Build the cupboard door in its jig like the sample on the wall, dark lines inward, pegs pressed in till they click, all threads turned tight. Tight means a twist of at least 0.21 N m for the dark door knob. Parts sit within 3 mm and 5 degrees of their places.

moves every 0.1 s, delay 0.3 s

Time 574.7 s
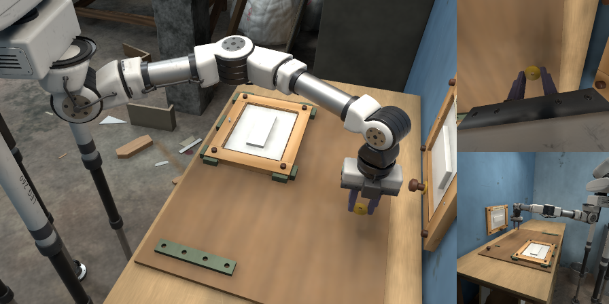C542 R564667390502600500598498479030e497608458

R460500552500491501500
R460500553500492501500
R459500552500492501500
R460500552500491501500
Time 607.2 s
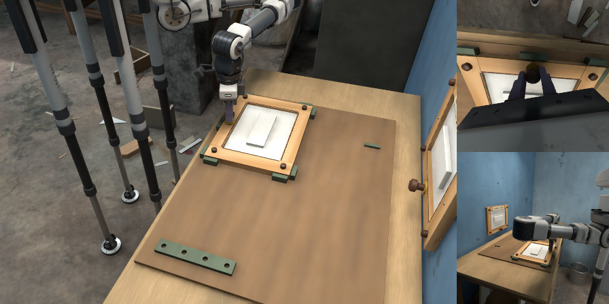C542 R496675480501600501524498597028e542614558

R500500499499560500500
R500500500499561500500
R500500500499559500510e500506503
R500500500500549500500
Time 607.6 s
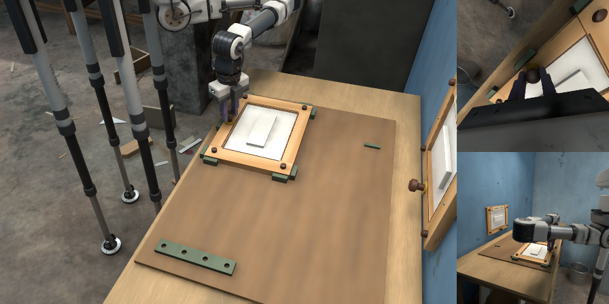C542 R497675480501600501589499545028e542615558

R500500500500535500500
R500500500500508500500
R500500500500481500500
R500500500500458500500
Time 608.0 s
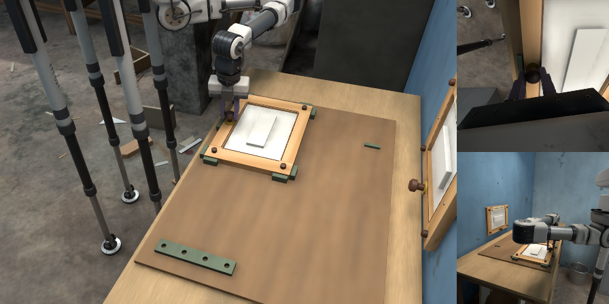C542 R497675480501600501597499474032e542617558

R500500500500446501500e499500499
R500500500500441501500
R500500500500440500500
R500500500501440500500
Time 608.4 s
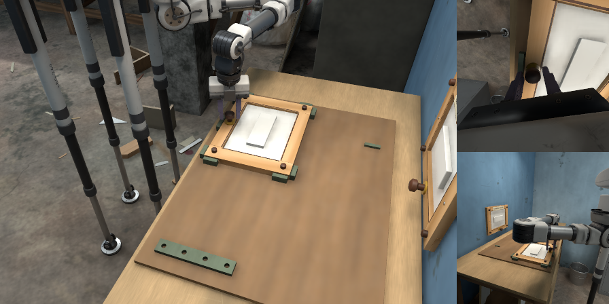C542 R497675480501600501597499525038e542616558

R500500500501440500500
R500500500500440500500e500499500
R500500500500440500500
R500500500500439500500
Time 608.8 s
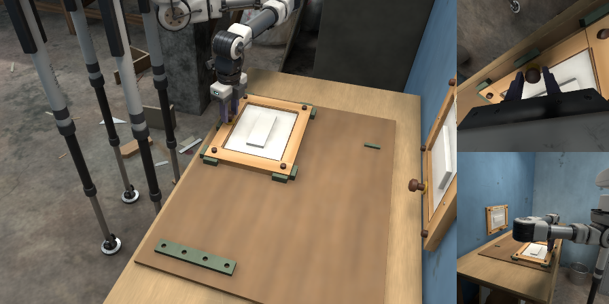C542 R497675479501600501544498590038e542614557

R500500500500439500500
R499500500500440500500
R500500500500440500500
R500500500500440500500
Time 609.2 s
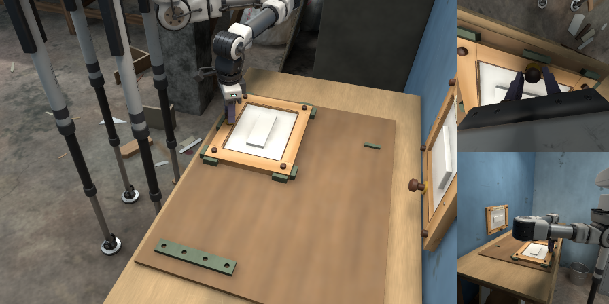C542 R497675479501600501459499591038e542613558

R500500500500440500500
R500500500500440500500e500497502
R500500500500440500500
R500500500500440500500
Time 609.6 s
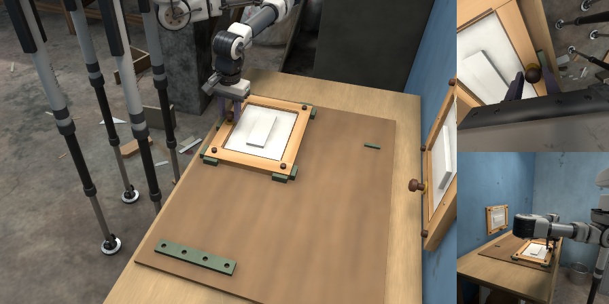C542 R496675479500600501401500517038e541610558

R500500500501440500500
R500500500501440501500
R500500500500440500500e500497502
R500500500500440500500
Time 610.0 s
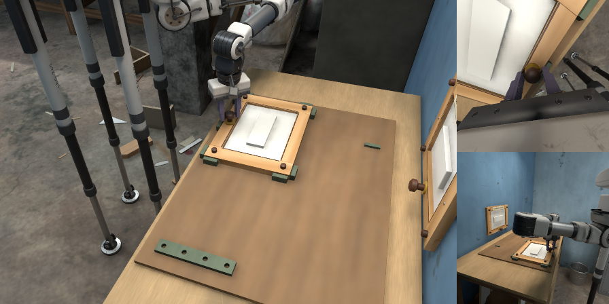C542 R497675479500600501417501445038e541608558

R500500500500440500500
R500500500501439500500
R500500500501441500476
R500500500500451500500
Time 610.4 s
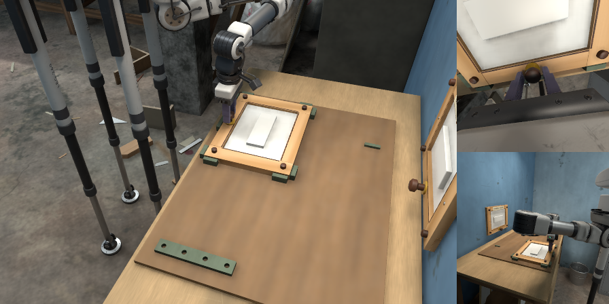C542 R497675479500600500489500401038e541606558

R500500500500463500500
R500500500500479500500
R500500500
hold
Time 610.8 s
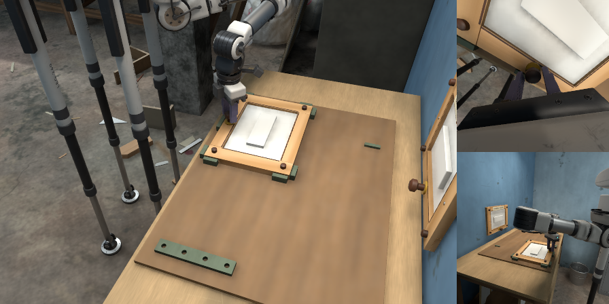C542 R497675479500600500556500417029e540603558

hold
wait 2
R500500500500513500500
R500500500500528500500e501506500
R500500500500544500500
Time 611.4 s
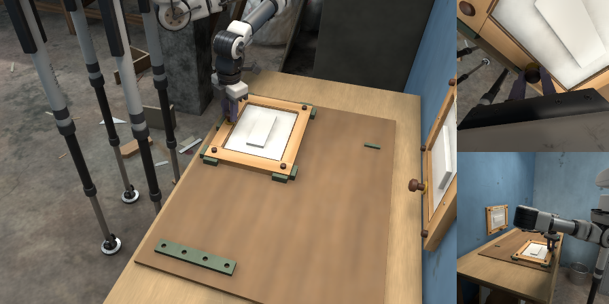C542 R497675479500600500562500421028e540603558

R500500500500554500500
R500500500500559500500
R500500500499560500500e501509501
R500500500499560500500
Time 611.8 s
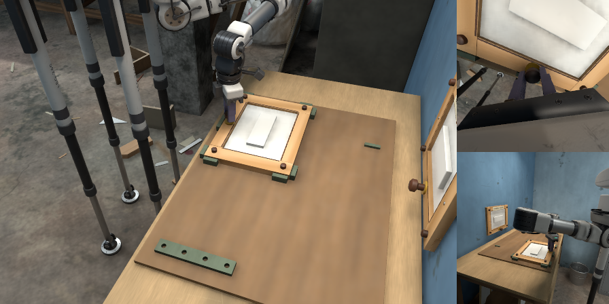C542 R497675480500600501509501400028e541605558

R500500500499560500500
R500500500499560500500e501509502
R500500500499560500500
R500500500500560501500
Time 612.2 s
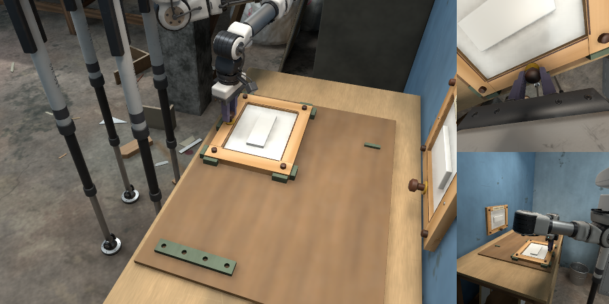C542 R497675480500600501423501436028e541608558

R500500500500560501500
R500500500500560501500
R500500500499561501500e500508502
R500500500499561501500
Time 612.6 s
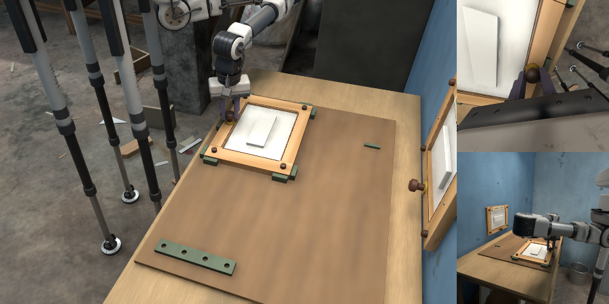C542 R497675480500600502402500517028e541610557

R500500500500560500500
R500500500500560500500
R500500500500560500500e500507498
R500500500500560500500
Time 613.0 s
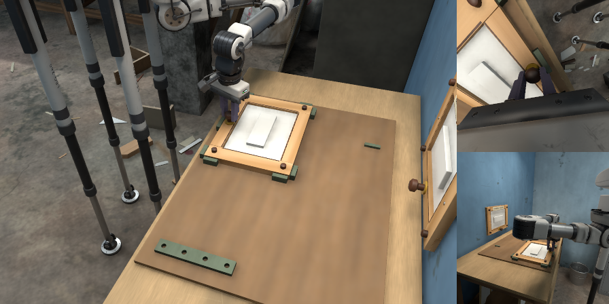C542 R497675480500600501441499581028e542612558

R500500500500560500500
R500500500500560500500
R500500500500560500500
R500500500499561500500e499505500
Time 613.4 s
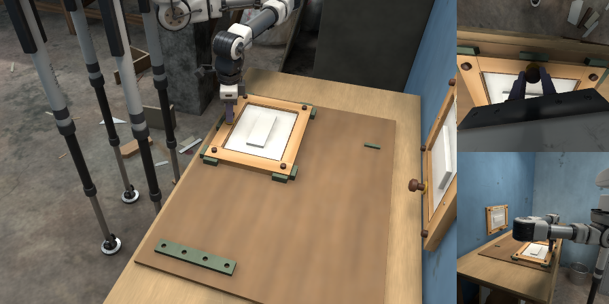C542 R497675480501600501523499597028e542614558

R500500500499561500500
R500500500500560500500
R500500499500558500510
R500500499500549500500
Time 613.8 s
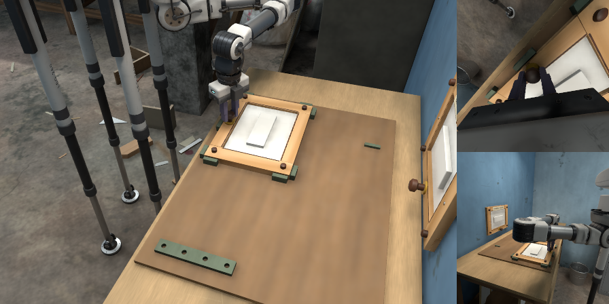C542 R497675480501600501590499544028e542616558

R500500500500535500500e501506502
R500500500500508500500
R500500500500480500500
R500500500500457500500
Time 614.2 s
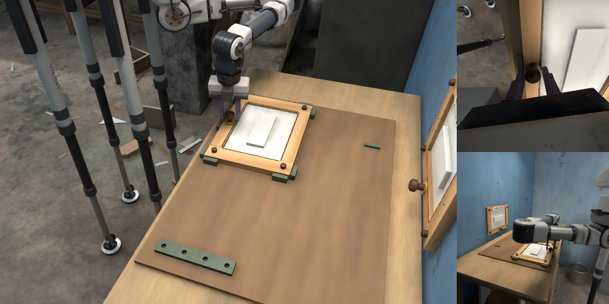C542 R497675479501600501597500474038e542617558

R500500500500445500500
R500500500500440500500
R500500500500438500500
R500500500500438500500
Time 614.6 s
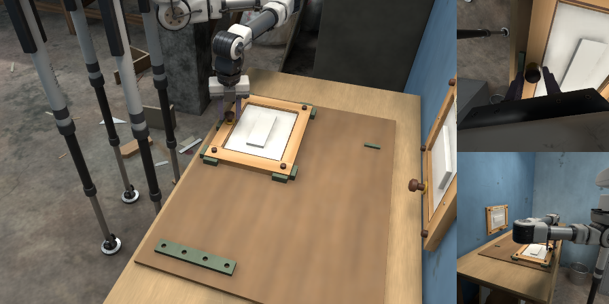C542 R497675479501600501593499537038e542616558

R500500500500438500500
R500500500500438500500e500499500
R500500500500438501500
R500500500500438501500
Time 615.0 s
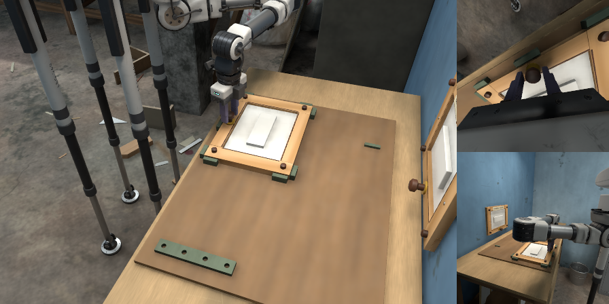C542 R497675479501600501540499592038e542614557

R500500500500438500500
R500500500501439500500
R500500500501439500500
R500500500500438500500e500497502
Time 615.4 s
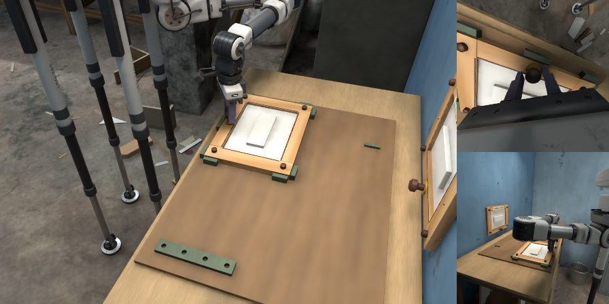C542 R497675479500600501444499583038e542613558

R499500500500438500500
R500500500500438500500
R500500500500438500500
R500500500500438500500
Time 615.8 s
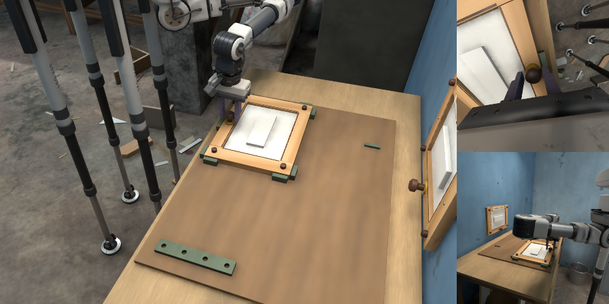C542 R496675479500600501402500519038e541611558

R500500501501439500500e500497501
R500500500501439500500
R500500500500438500500
R500500500500438500500
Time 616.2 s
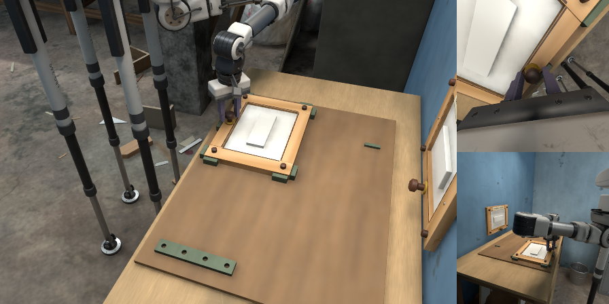C542 R497675480500600501423500436038e541609558

R500500500500440500476
R500500500501449500500
R500500500501462500500
R500500500500479500500
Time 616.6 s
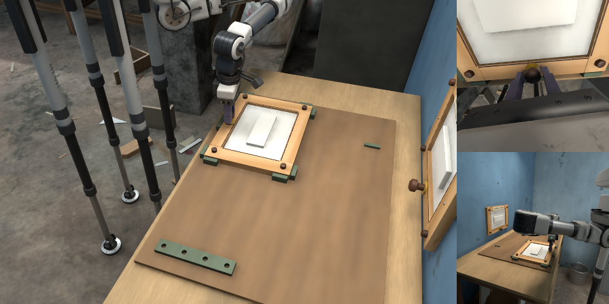C542 R497675479500600500501500400038e541606558

R500500500500492500500
hold
hold
hold
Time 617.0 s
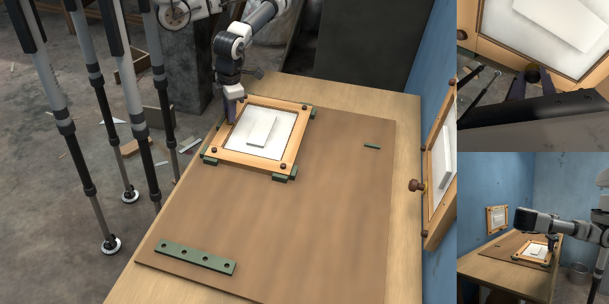C542 R497675479500600501537501407028e541604558

hold
R500500500500514500500e501505501
R500500500500529500500
R500500500500545500500
R500500500499555500500
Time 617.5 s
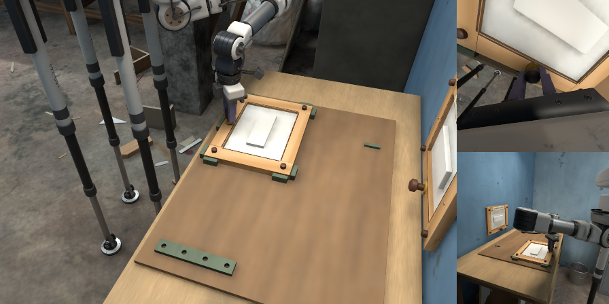C542 R497675479500600501530501405028e541605558

R500500500499561500500
R500500500499562500500e501510501
R500500500499562500500
R500500500499562501500
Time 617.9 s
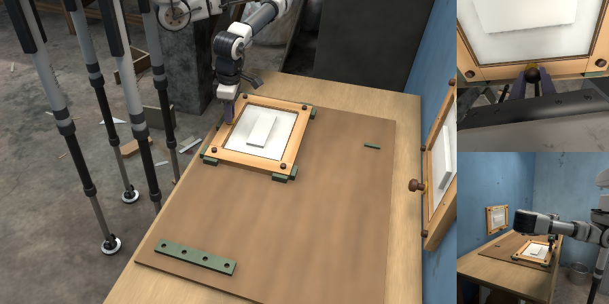C542 R497675480500600501448501415028e541607558

R500500500499562501500
R500500500500562501500
R500500500500562501500e501508501
R500500499500561501500
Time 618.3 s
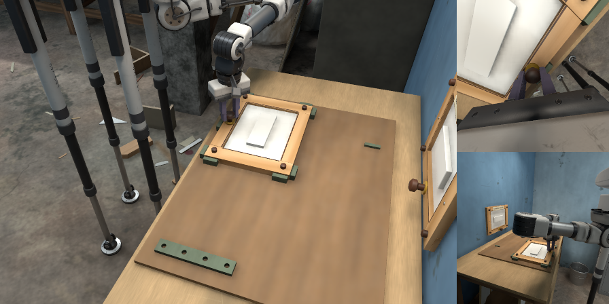C542 R497676480500600501401501487028e541610558

R500500500499561501500
R500500500500562501500
R500500500500562500500e501506501
R500500500500562500500
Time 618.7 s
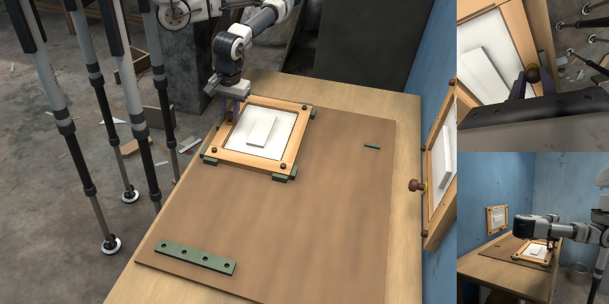C542 R497676480500600501420500560028e542612558

R500500500500562500500
R500500500500562500500
R500500500500562500500e500505499
R500500500500485500500
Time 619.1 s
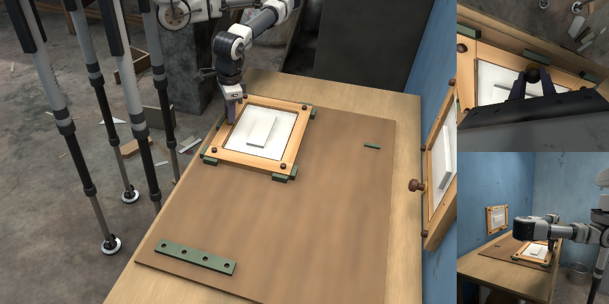C542 R497676480501600501508499600028e542614558

hold
hold
hold
hold
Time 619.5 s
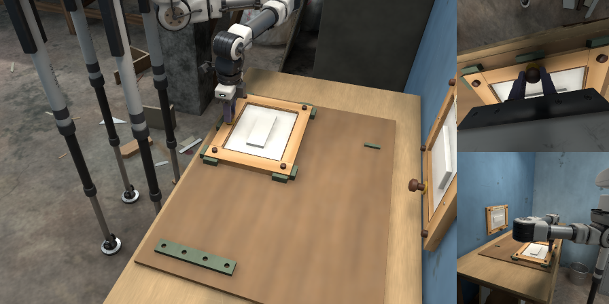C542 R497676480501600501507499600028e542614558

R500500500500507500500
R500500500500515500500
R500500500500520500500
R500500500500520500500
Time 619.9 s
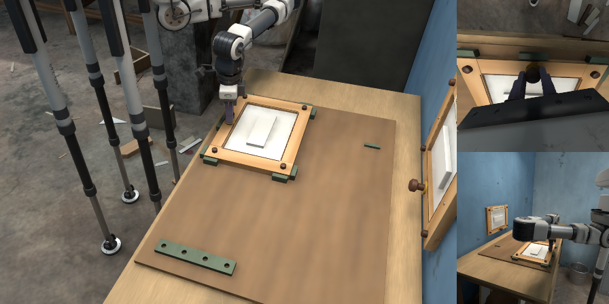C542 R497676480501600501512499599028e542614558

R500500500500519500500
R500500500500517500500
R500500500500511500500
hold
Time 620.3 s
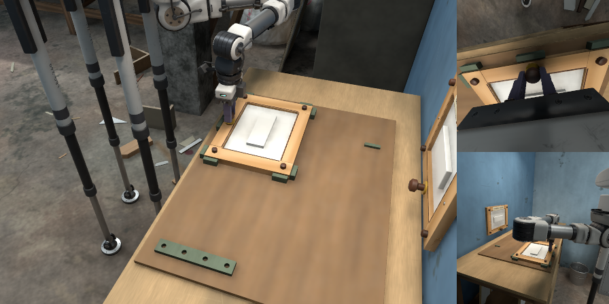C542 R497675480501600501535499594028e542614558

R500501500500502500500
hold
R500501500500501500517
hold
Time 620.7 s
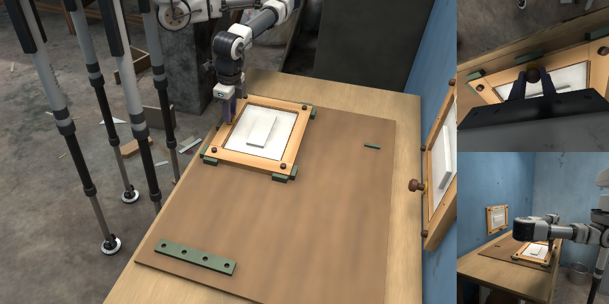C542 R497675480501600501543499590028e542614558

hold
R500500500
hold
hold
hold
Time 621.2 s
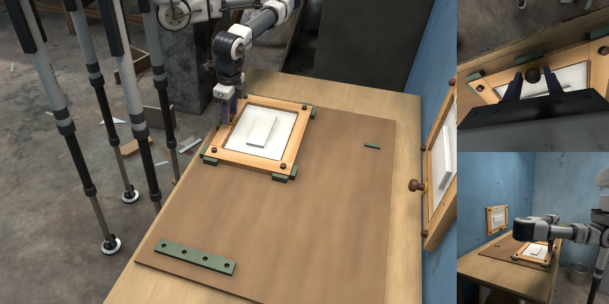C542 R497676480501600501544499590045e542614558

R500494500
R500486500
R500474500
R500463500500500500535
R497454501
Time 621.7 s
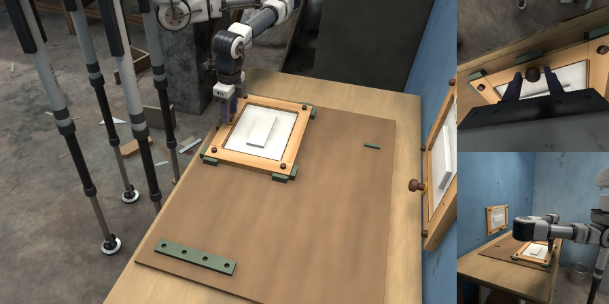C542 R497673480501600501544499590045e542613558

R494451503
R492456504
R491465504
R493477502
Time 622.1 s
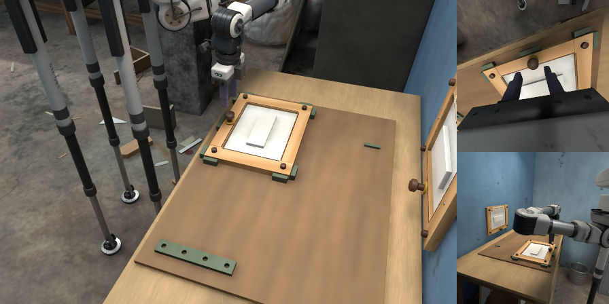C542 R495655480501600501544499590054e540604558

R496487501
R498494501
hold
hold
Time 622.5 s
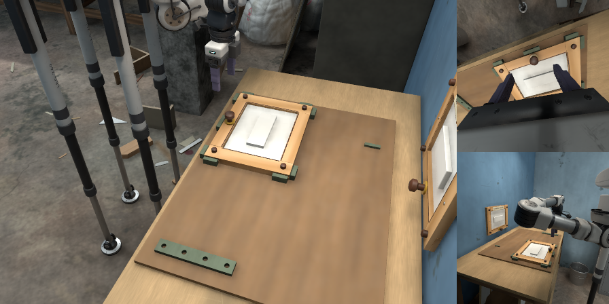C542 R492643481501600501544499590080e539598558

hold
hold
hold
hold
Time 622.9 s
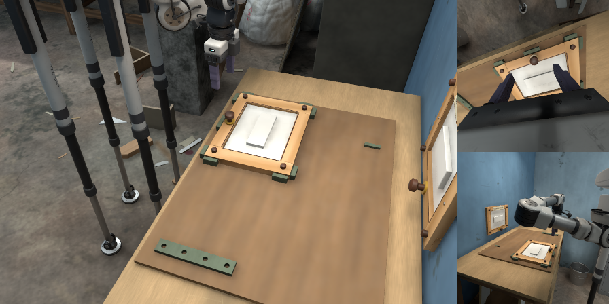C542 R492643481500600501544499590080e539598558

hold
hold
hold
hold
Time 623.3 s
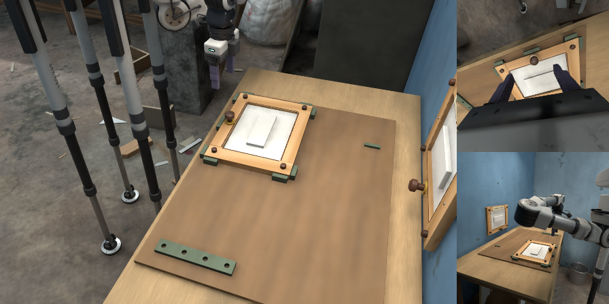C542 R492643481500600501544499590080e539598558

hold
hold
hold
hold
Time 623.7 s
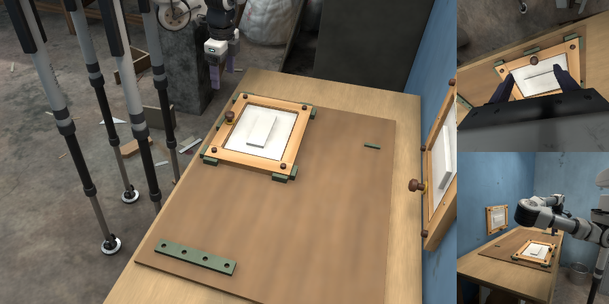C542 R492643481500600501544499590080e539598558

done
